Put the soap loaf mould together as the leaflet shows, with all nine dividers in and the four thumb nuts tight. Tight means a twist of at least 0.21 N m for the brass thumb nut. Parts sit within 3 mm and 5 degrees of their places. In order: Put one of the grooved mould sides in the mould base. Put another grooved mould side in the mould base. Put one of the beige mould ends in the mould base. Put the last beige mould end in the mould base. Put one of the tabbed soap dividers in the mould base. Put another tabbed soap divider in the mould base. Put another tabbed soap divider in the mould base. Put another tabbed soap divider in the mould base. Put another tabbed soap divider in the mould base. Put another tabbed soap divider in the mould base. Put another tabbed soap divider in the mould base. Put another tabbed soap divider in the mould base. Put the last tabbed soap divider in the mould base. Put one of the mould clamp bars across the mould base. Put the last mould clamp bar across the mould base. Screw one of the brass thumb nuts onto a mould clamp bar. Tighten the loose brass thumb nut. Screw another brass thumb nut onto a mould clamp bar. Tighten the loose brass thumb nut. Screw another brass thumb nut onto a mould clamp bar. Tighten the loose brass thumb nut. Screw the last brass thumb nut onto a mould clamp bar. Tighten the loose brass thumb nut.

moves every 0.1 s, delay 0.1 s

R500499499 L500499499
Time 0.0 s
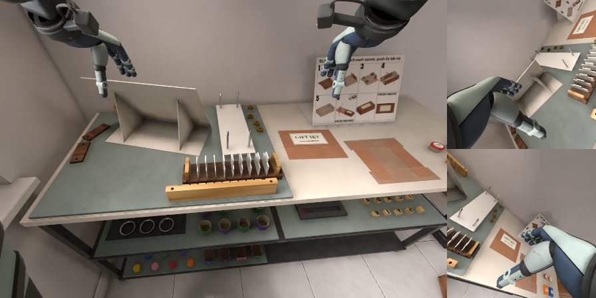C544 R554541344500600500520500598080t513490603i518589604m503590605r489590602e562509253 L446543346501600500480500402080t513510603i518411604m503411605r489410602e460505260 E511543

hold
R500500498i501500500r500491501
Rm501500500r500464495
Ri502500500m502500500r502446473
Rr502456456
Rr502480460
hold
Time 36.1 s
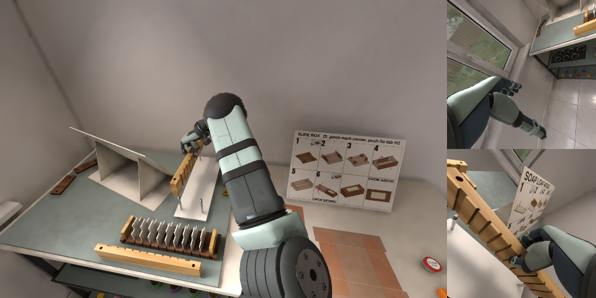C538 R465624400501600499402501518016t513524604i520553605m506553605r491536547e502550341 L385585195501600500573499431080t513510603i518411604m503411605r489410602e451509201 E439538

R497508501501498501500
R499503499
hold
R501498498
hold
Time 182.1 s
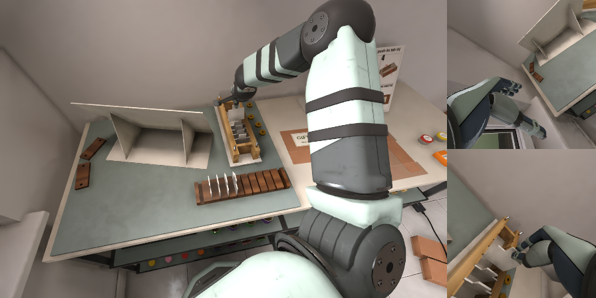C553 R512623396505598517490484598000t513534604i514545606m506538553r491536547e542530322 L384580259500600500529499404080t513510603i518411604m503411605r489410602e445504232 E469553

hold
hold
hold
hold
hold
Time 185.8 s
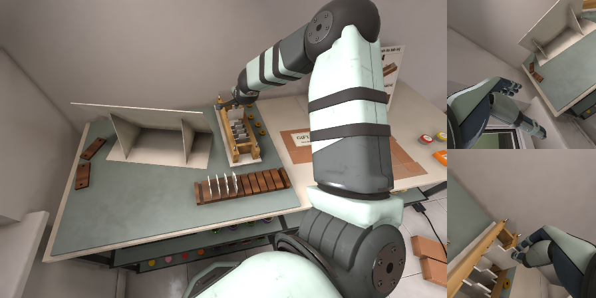C553 R512623396504598520490481598000t513534604i515545605m506538553r491536547e541530322 L383580259500600500529499404080t513510603i518411604m503411605r489410602e445504232 E469553

R500500499
R500501499
hold
hold
hold
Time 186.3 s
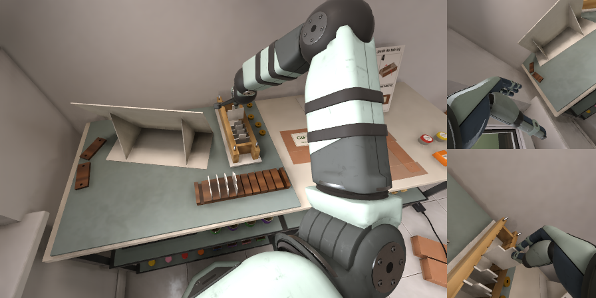C553 R512623396506598519492481598000t513534604i515545605m506538553r491536547e540530322 L384580259500600500529500404080t513510603i518411604m503411605r489410602e445504232 E469553

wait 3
R501499499499500499500
R501500499
R501501499500501499500
R501502499
R499502499
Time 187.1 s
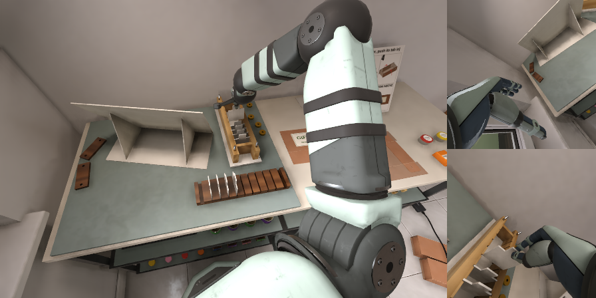C553 R512624396507598518492482598000t513534604i515545605m506538553r491536547e539531323 L384580259500600500529500404080t513510603i518411604m503411605r489410602e445504232 E469553

R499502499
R499502498
R500503498
R501503499
R501503499
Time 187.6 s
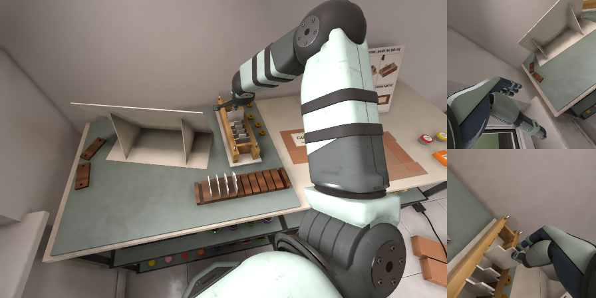C553 R512625396507598518492482598000t513534604i515545605m506538553r491536547e538532323 L384580259500600500529500404080t513510603i518411604m503411605r489410602e445504232 E469553

hold
hold
R500499499
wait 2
R501507499500500501500
R502515499499500502500
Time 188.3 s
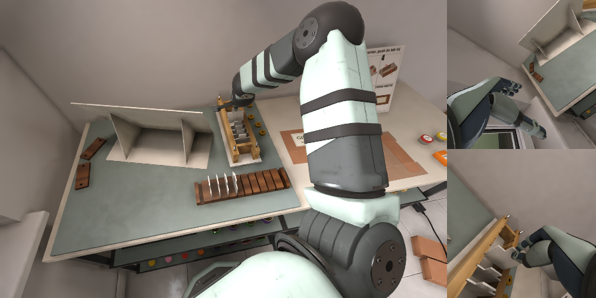C553 R512627396507598518492482598000t513534604i515545605m506538553r491536547e538533324 L384580259500600500529500404080t513510603i518411604m503411605r489410602e445504232 E469553

R503519499499500503500
R503519500500500503500
R503519499500500503500
R502517499500500503500
R501512499
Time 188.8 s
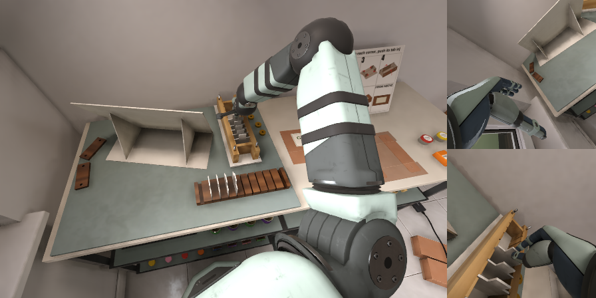C553 R513637396501599517493483598000t513534604i515545605m506538553r491536547e540539328 L384580259500600500529499404080t513510603i518411604m503411605r489410602e445504232 E469553

R501506499
hold
R500500499
hold
hold
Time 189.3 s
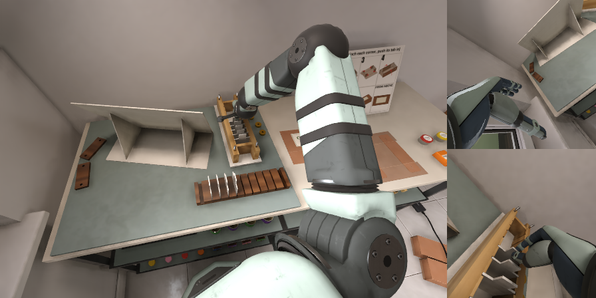C553 R513639396501599517493483598000t513534604i515545605m506538553r491536547e539541328 L384580259500600500529500404080t513510603i518411604m503411605r489410602e445504232 E469553

hold
Rt501505499i500496499
Rt500499500i500499500
Ri500501500
hold
Rt500499500i500501500
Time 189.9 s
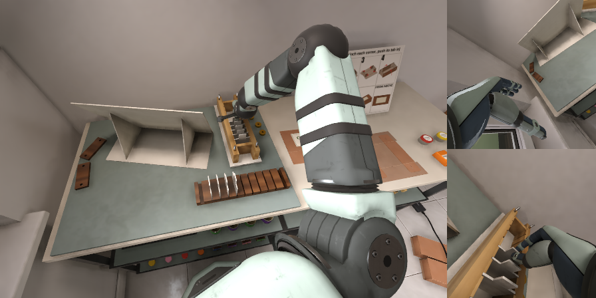C553 R513639396501599517493483598000t513532604i514547606m506538553r491536547e539541328 L384580259500600500529499404080t513510603i518411604m503411605r489410602e445504232 E469553

Rt500499500i500501500
Rt500495500i499505500
Rt500495500m500499504r500499504
Rm500499503r500498505
Ri499502500m500499506r500498506
Rm500500503r500499504
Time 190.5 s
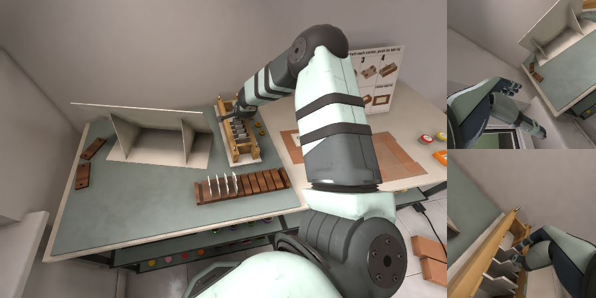C553 R513639396501599517493483598003t513528604i513552606m506537556r491534552e539541328 L384580259500600500529499404080t513510603i518411604m503411605r489410602e445504232 E469553

Rt500498501r500499503
Rt500497501m500500502r500500502
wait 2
R500499498t500497500m500500502
R501491497
R501479496
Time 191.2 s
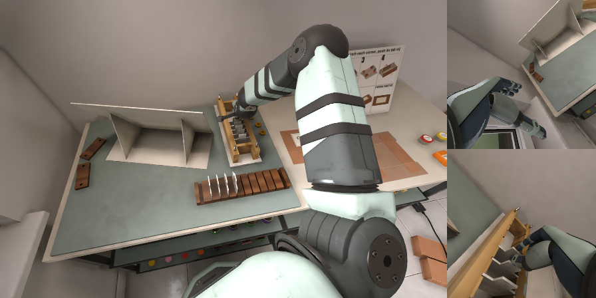C553 R513637396501599517493483598006t513526604i513552606m506537561r491534555e540540328 L384580259500600500529499404080t513510603i518411604m503411605r489410602e445503232 E469553

R504473490500503500500m500500502
R508477481499510500500t500501500
R510484475499515500500
R511490472499518500500
R511495471498519500500
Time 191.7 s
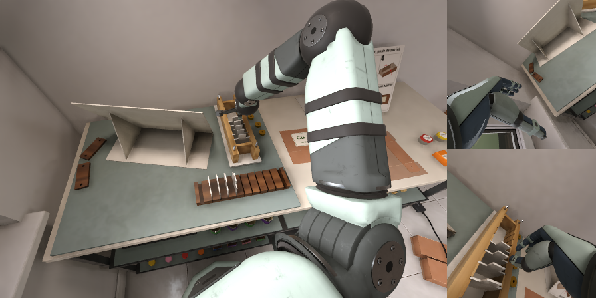C553 R517629387503599515512484598005t513526604i513552606m506537563r491534555e539530323 L383580259500600500529500404080t513510603i518411604m503411605r489410602e445504233 E469553

R512496471498520500500
R512496470499520501500
R511496469499519501500
R509496469499519500500
R509497469498519500500
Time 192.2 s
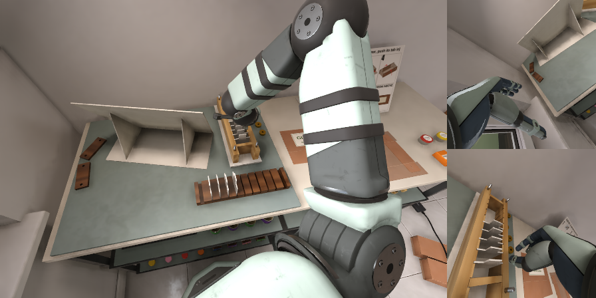C553 R523627371507599512545487588005t513526604i513552606m506537563r491534555e533526319 L383580259500600500529499404080t513510603i518411604m503411605r489410602e445504232 E469553

R508498469498519501500
R508498469499520501500
R506498468499519501500
R504499467499519501500e491500498
R502500466499519501500e490501498
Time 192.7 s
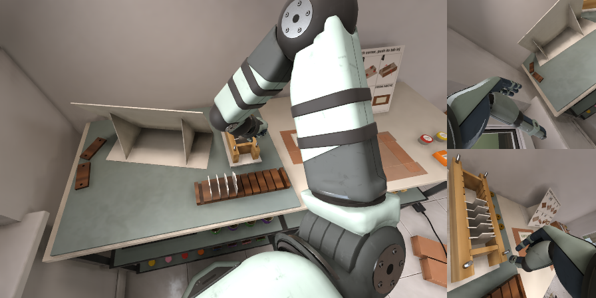C553 R526626354507599507573490568005t513526604i513552606m506537563r491534555e528524316 L383580260500600500529500404080t513510603i518411604m503411605r489410602e445504233 E469553

R499502466499519501500e488502498
R493503467499519501500e485504498
R487505469499519501500e482507499
R483507472499520501500e480510500
R479509475500519501500e480513502
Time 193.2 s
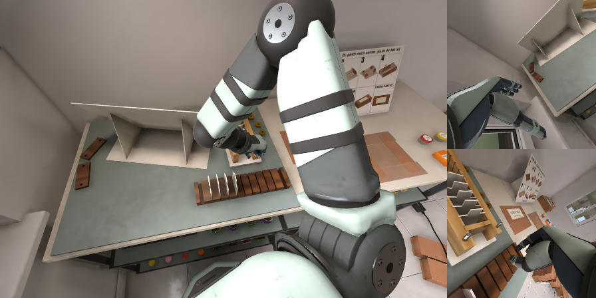C553 R521629338507600504592492538005t513526604i513552606m506537563r491534555e520527315 L383580260500600500529499404080t513510603i518411604m503411605r489410602e445504233 E469553

R477510478500519501500
R477510478500519501500
R480509481500516501500
R486509486500511501500
R492508491500506501500
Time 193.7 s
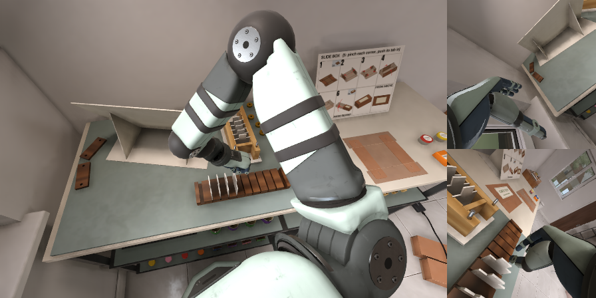C553 R510634328506600503599494509005t513526604i513552606m506537563r491534555e512533316 L384580260501600500529500404080t513510603i518411604m503411605r489410602e445504233 E469553

hold
hold
hold
hold
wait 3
R501506500499501500500
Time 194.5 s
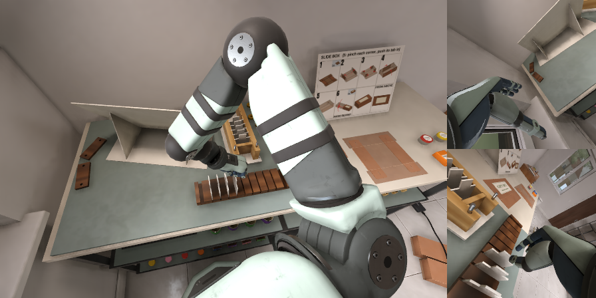C553 R509635327505600502600495508005t513526604i513552606m506537563r491534555e511534317 L384580260501600500529500404080t513510603i518411604m503411605r489410602e445504233 E469553

R502511500
R501514500
R501513500
R501509499
R501505499
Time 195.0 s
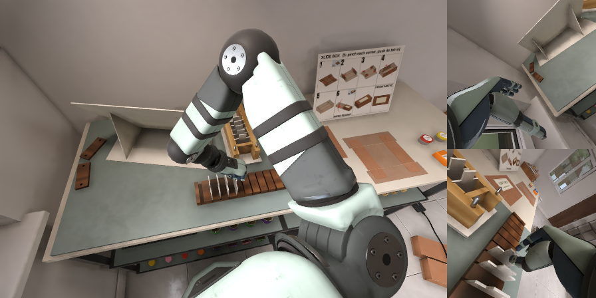C553 R509641327505600501600495507005t513526604i513552606m506537563r491534555e510539318 L384580260501600500529499404080t513510603i518411604m503411605r489410602e445504232 E469553

hold
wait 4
Rt500503500i501495500
Rt500505500i501494500
Rt500505500i501493500
Rt500505500i501493499
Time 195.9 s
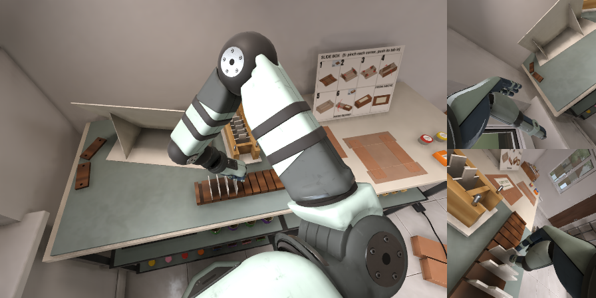C553 R509642327505600501600495507000t513529605i514548606m506537563r491534555e509539319 L384580260501600500529500404080t513510603i518411604m503411605r489410602e445504233 E469553

Rt500505500
Rt500502500i500498499
Rt501505498i501494498m500500499
Rt501508496i502490496m500500497r500500497
Rt501509496i502489496
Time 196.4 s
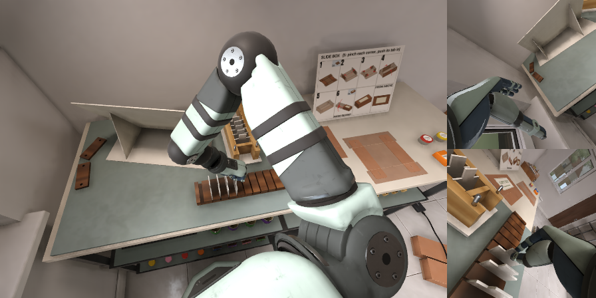C553 R509642327505600501600495507000t513532605i514544606m506537562r491534555e509539319 L384580260501600500529500404080t513510603i518411604m503411605r489410602e445504233 E469553

Rm500500497
Rm500500497r500500498
Rr500500498
Rm500500497r500500498
R501493500
R501480500i501491497m500500497r500501498
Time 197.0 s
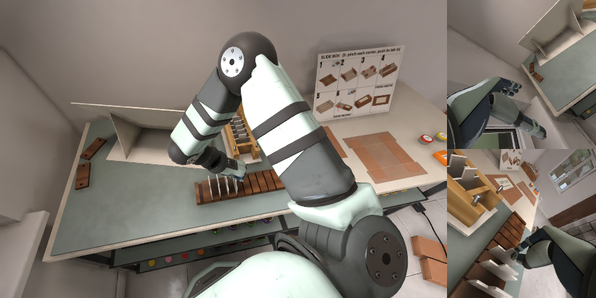C553 R509641327505600501600495507000t513532604i515543605m506537556r491534550e510539318 L384580259501600500529499404080t513510603i518411604m503411605r489410602e445504232 E469553

R500469503500498500500
R500463508499494500500
R500464515499489500500m500501498r500501498e503471478
R500468522499485500500e500473476
R500472526499482499500e501480481
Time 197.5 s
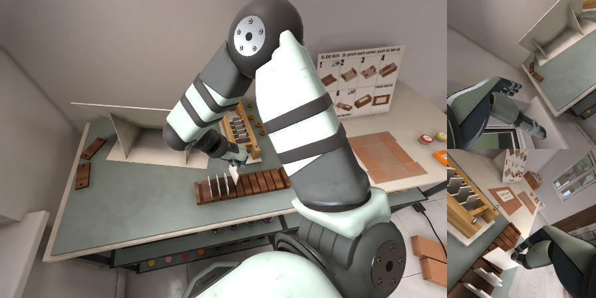C553 R509624334505600501598495521000t513532604i514543605m506538553r491536548e513525310 L384580260500600500529500404080t513510603i518411604m503411605r489410602e445504233 E469553

R500476529500481500500
R500479532500481500500
R501483533500482500500
R501487532500482500500
R502491530499482500500
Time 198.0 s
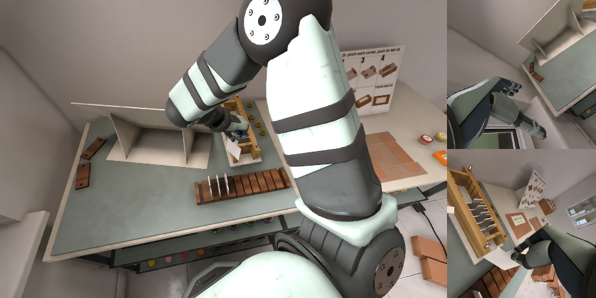C553 R509613350506600502585494552000t513532604i514543605m506538553r491536547e516519305 L383580260501600500529499404080t513510603i518411604m503411605r489410602e445504233 E469553

R502493530500481499500
R502495530500481499500
R501498530500481500500
R501499529500482500500
R502501529500482500500
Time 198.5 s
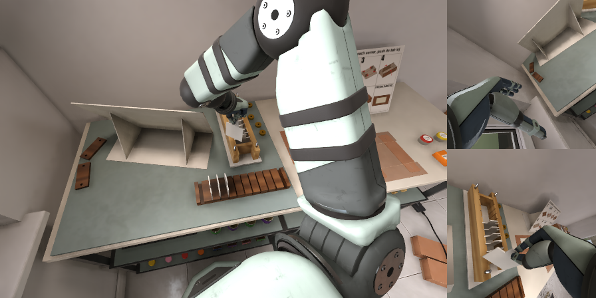C553 R509611368507600503560493580000t513532604i514543605m506538553r491536547e521519307 L384580260501600500529500404080t513510603i518411604m503411605r489410602e445504232 E469553

R503502529500482500500t502509497
R503503529500481500500
R502503529501481500500
R502503529501482500500
R502503529500482499500
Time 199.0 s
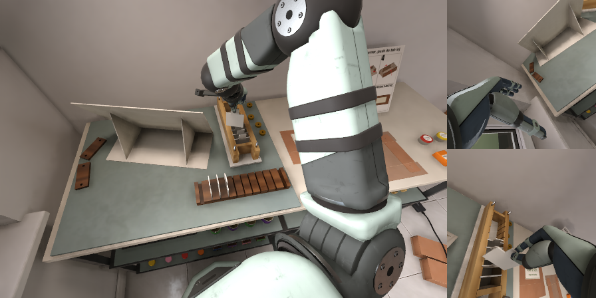C553 R510613384507600505530493595000t513532604i514543605m506538553r491536547e527522313 L384580259500600500529500404080t513510603i518411604m503411605r489410602e445504232 E469553

R502503529500481499500
R502503529501481500500
R502505527501482500500
R502506526500482500500
R502509521500486500500
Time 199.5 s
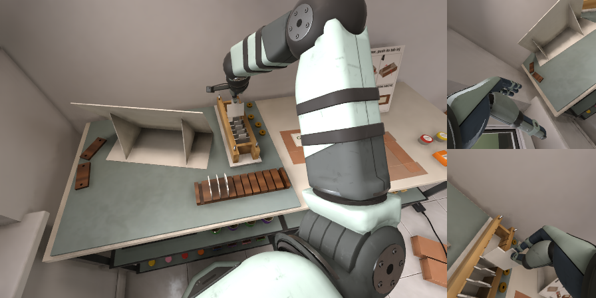C553 R510616398507600507500493600000t513532604i514543605m506538553r491536547e534527319 L384580259500600500529500404080t513510603i518411604m503411605r489410602e445504232 E469553

R501513515501492500500
R500515508501497500500
R500513503
R501508499
R501503498
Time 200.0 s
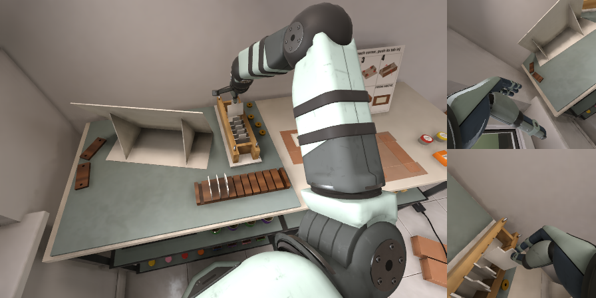C553 R511623403506599508493493599000t513532604i514543605m506538553r491536547e534533323 L384580259500600500529499404080t513510603i518411604m503411605r489410602e445504232 E469553

hold
hold
hold
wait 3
R500499498504500501500
R499498498507501502500
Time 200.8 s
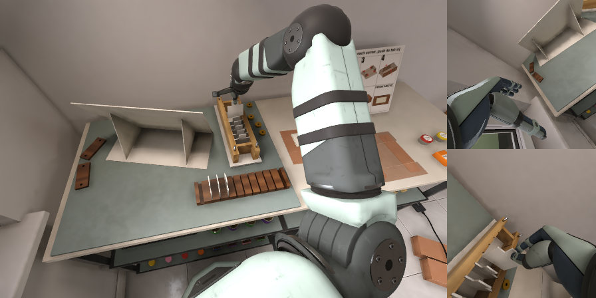C553 R511623403506599508493492599000t513532604i514543605m506538553r491536547e535533323 L384580259500600500529499404080t513510603i518411604m503411605r489410602e445504232 E469553

R499499498506501501500
R499500498504501501500
Rt503510497i501492497
hold
hold
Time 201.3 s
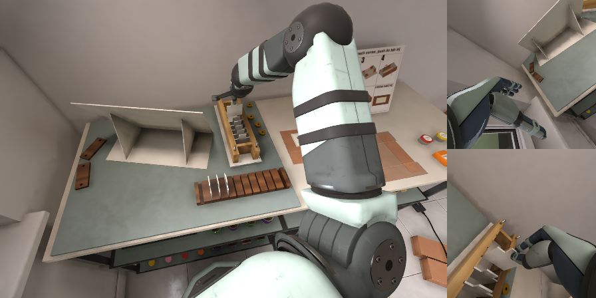C553 R510623403504599516494484599000t513532604i514543605m506538553r491536547e535532323 L384580259500600500529500404080t513510603i518411604m503411605r489410602e445504232 E469553

hold
hold
R500500499501499500500
R501501499502499500500
R502503498
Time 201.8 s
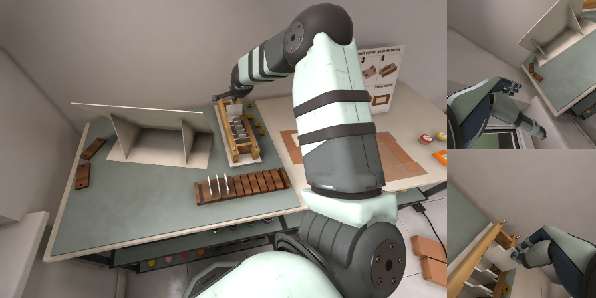C553 R510623403504598517494483598000t514533604i514544606m506538553r491536547e535533323 L384580259500600500529500404080t513510603i518411604m503411605r489410602e445504232 E469553

R501503499
R500502499
R499502499
R499502498
R499502498
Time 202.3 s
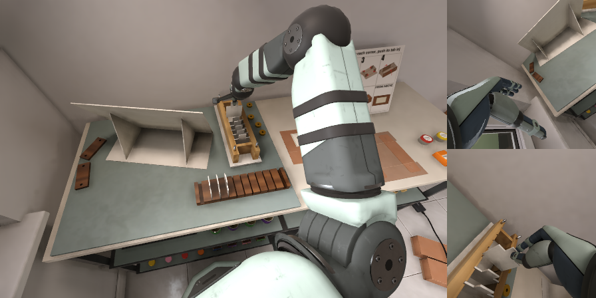C553 R510625403504598518494483598000t514533604i514544606m506538553r491536547e534533324 L384580259500600500529500404080t513510603i518411604m503411605r489410602e445504232 E469553

R500504498t501508497i501490496
R500499499
hold
hold
hold
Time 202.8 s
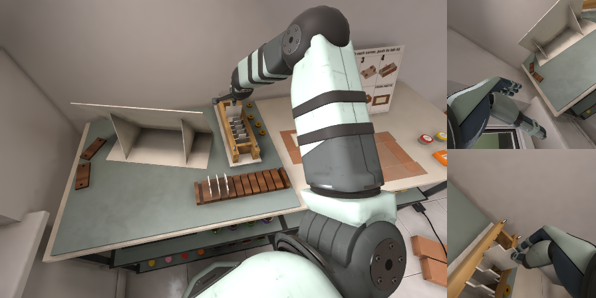C553 R510625403504598518494483598000t513532604i514543605m506538553r491536547e534533324 L383580260500600500529499404080t513510603i518411604m503411605r489410602e445504232 E469553

hold
hold
R500496499
R500494499
R501495499500499500500
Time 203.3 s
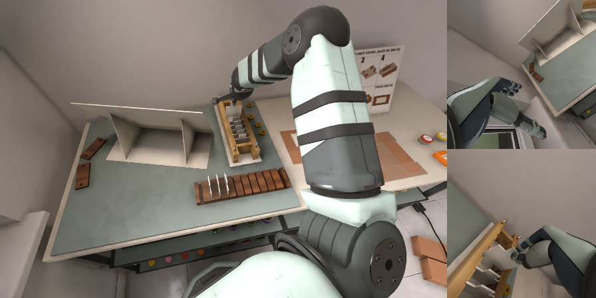C553 R510624402504598518494483598000t513532604i514543605m506538553r491536547e534533323 L384580259500600500529499404080t513510603i518411604m503411605r489410602e445504232 E469553

hold
hold
R501499499
hold
hold
hold
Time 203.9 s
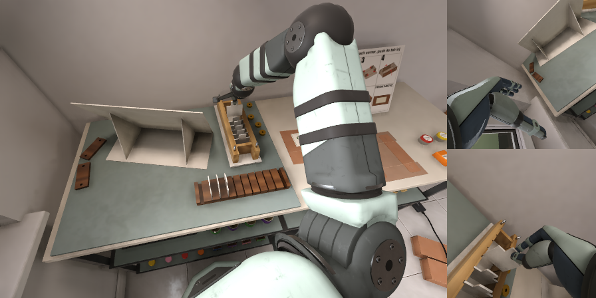C553 R510623402504598517493483598000t513532604i514543605m506538553r491536547e535532323 L384580259500600500529500404080t513510603i518411604m503411605r489410602e445504232 E469553

R500498499501497499500
R500497499501494499500
R501498499500494499500
R501500499
R501500499500498500500
